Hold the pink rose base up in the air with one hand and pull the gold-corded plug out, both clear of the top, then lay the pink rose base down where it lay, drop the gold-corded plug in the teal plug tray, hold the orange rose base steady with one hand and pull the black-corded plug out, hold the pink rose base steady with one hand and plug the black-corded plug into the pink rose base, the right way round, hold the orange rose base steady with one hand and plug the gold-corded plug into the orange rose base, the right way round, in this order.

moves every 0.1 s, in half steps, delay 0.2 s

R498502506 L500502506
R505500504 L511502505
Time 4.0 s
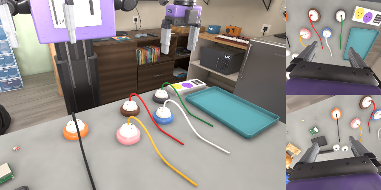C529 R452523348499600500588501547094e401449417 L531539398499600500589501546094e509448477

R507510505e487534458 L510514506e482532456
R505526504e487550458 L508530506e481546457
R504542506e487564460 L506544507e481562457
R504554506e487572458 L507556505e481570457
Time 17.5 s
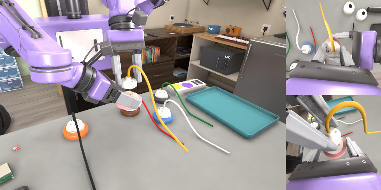C529 R494564365570558542552500415074e401502401 L493552363513592463407499464043e520499469

L505504509
hold
hold
hold
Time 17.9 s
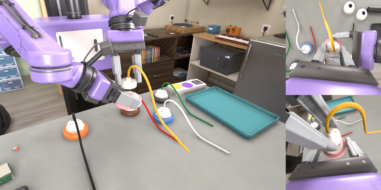C529 R494563365570558542552500415074e401502401 L493552363513592463407499464043e520499470

hold
R502518505 L506484516
R502540505501498498500 L507466531
R501568507503498497500 L517446553500498500500
R501588507 L534442569503494499500
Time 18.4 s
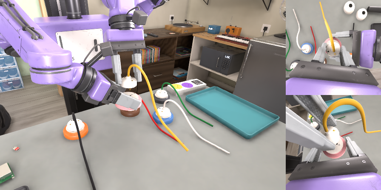C529 R494565365570558543552500415074e401502401 L493551364513592463407499464043e521499470

R501604507503500497500 L564462575503490499500e502494510
R502608505 L593494574503488499500
R500596504503500499500 L610522568502486501500
R503576503 L619538563502484501500
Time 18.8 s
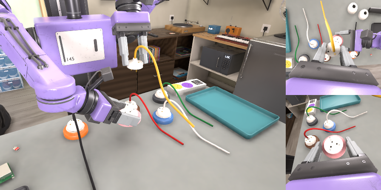C529 R494580365570555544553501415074e402509396 L499542375514592464408499462043e524495480

R500554504 L619542563503484499500
R500534504 L617544562503484499500
R500518504 L617542562503484499500
L618544560503484499500e520522500
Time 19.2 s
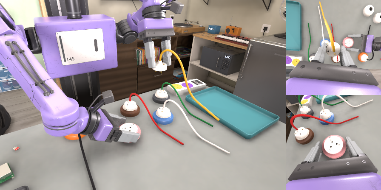C529 R494594365570555545553502415074e404517392 L518548385516592466411498454043e535498491

L620544561503484499500e520524500
L618544560503484499500e518524499
L617544562501484498500
L615542561501484498500
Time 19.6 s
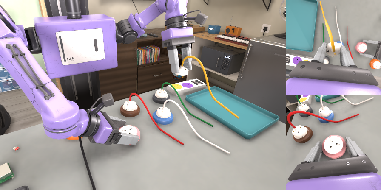C529 R494595365570555545553501415074e404518392 L537555395519593468416499446043e543504501

R501500507 L615542561501484498500
L615542561501484498500
L613546561501484498500
L607554560501484498500e511520489
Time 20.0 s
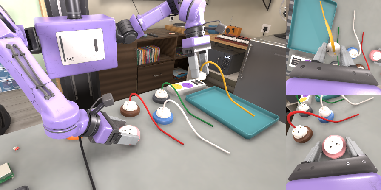C529 R494595365570555545553501415074e404518392 L557563404522593470421499439043e549512511

L580570553501488498500
L549582544501492498500
L518576529
L503558519
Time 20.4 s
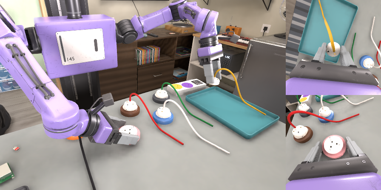C529 R494595365570555545553501415074e404518392 L573573413525593472426500432043e553521518

L498532510500498500500
R502500505501500498520 L499516508
hold
hold
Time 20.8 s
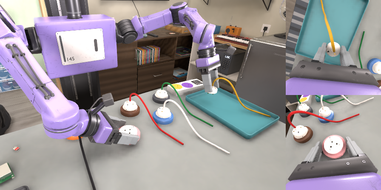C529 R494595365570555545553501415074e404518392 L573582415526593473427500431043e554525520

hold
R500498504 L503502508
R489488495 L498516510
R475476487 L490532513
R459462479e465502485 L482544516
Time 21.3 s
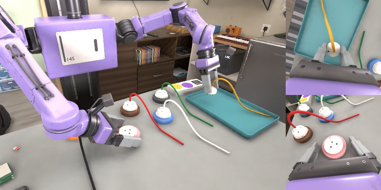C529 R494595365571555545553501415094e404518392 L573583415526593473427500431043e554525520

R452456475e459502483 L482548516
R455458477 L489542515
R466466483 L497532512
R480480491 L503518508
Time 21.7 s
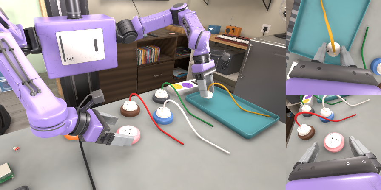C529 R488590361571555545553501415094e400514392 L570589417526593473427500431043e555527521

L506510507500500500515
L506502507
hold
hold
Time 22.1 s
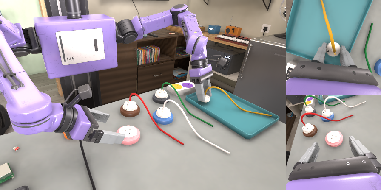C529 R483586358571555545553501415094e397512392 L569593417526593473427500431048e555528521

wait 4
L508500508
L509500510
hold
hold
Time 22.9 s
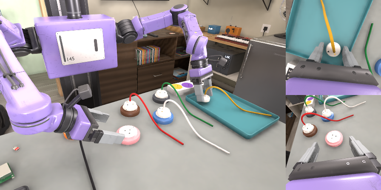C529 R483586358571555545553501415094e397512392 L569593417525593473427500431058e555528521

hold
L504500506
R502498505500498500500 L504498506
R498490506492496503500 L500482511
R493478506485492509500 L495462517
R488462508474486515500 L489440526
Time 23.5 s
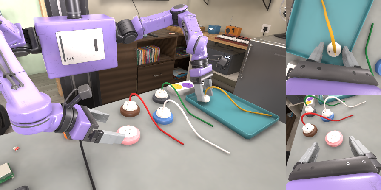C529 R483586358571555545553501415094e397512392 L570593418525593473427500431058e555528521

R484448508465478520500 L484426532e488458486
R479440509459472526500 L475420529499504502500e488456482
R475436507456468527497 L460424518497510503500
R474440506459464526500 L434438498493520506500
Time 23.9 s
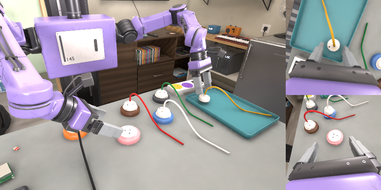C529 R481582358565563543558496419094e398506397 L568586419526593473427500431058e554528525

R471448507461460525492 L407452478488532508500
R470460509465456522500 L388464466485540509500
R470470509468452519492 L381472459483544510506
R470482509472448514500 L377478457479544509500
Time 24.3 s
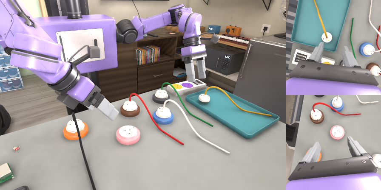C529 R476571358546582535574487434084e402498406 L558574420521592468422496438058e553528528

R468492510478444510491 L375484456477544508507e492442425
R468498510481442509500 L373490457475544507500
R468502510484442508493 L373494456474544506508
R468504510487442510500 L373496456470544505500
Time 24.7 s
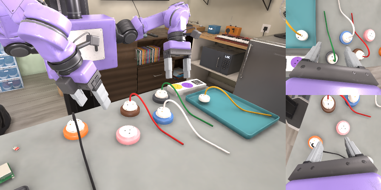C529 R470566359525593528593486465068e404495410 L534568411505588453408486464072e553525525

R467504512491442511496 L373498456469542502507
R467508512495440513500 L373498456465542501500
R467512512499440513500 L373500456464540498505
R469518513505442513500 L375508456464538498500e475450374
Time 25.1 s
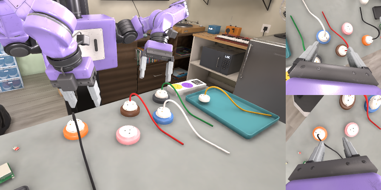C529 R464566360510596526599489500057e404495411 L511567402490579440402480491087e553522519

R469522513511444515500 L377516457462536497500e469460361
R468530515513448516500 L379530458462534497500e471480351
R469540517514454514500 L380542461462534497500e474510344
R476544520511468509500 L383552464463532495500e477550337
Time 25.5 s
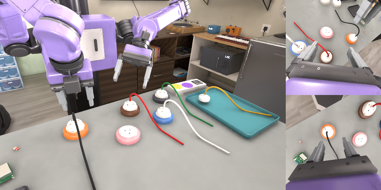C529 R458569361493596528594497535057e406497409 L489568393477566429403484517092e552518508

R483542519 L388560466463528495500
R494530515 L404568471467522497500
L421576478470518498500
R501504507 L449570487
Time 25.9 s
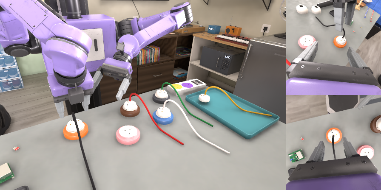C529 R453576363480593532584500554057e407500406 L469576385465552422407493537092e552526489

L474560495488506502500
L493540501
hold
hold
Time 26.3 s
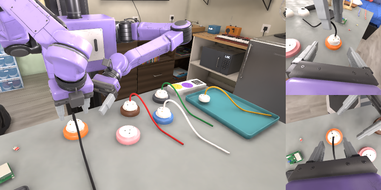C529 R453578364480593532584500555057e407500406 L458586382460542419410499544092e551542478

hold
hold
hold
L503504503
L502506501
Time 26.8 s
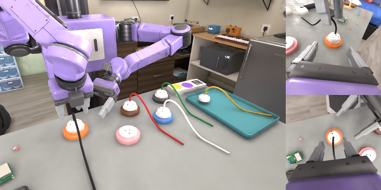C529 R452578364480593532584500555057e407500406 L458589382459541418411500545092e551545478

hold
hold
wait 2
R501518509500494500500 L496508490500498500500
R500536515497488501500 L489514476501496498500
